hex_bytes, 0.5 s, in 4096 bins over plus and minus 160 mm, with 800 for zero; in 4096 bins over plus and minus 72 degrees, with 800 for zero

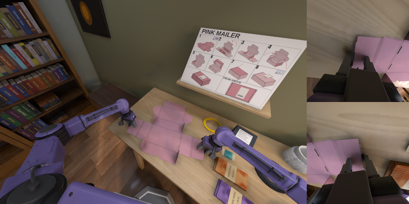R 311 688 256, -18 98 7, 92 19 -35, 40. L -160 688 436, 17 98 -7, 91 -18 -36, 40. Base. Camera 707, 0 71 70, 100 0 0

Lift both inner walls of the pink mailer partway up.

8017887F181B8018009328028828127DF7FD80091E800800800
